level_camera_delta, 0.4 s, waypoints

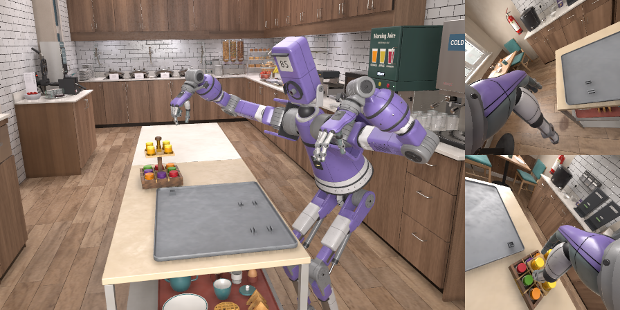R -240 338 1814, 1 100 2, -70 2 -72, 26, tips 15 18 125, 15 76 126, 6 44 74, -10 40 66. L 298 332 1195, 0 100 0, 83 0 56, 96, tips 15 12 123, 21 -106 124, 4 -106 125, -13 -107 122. Base. Camera 632, 0 27 96, 100 2 0

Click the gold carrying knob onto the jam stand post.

done
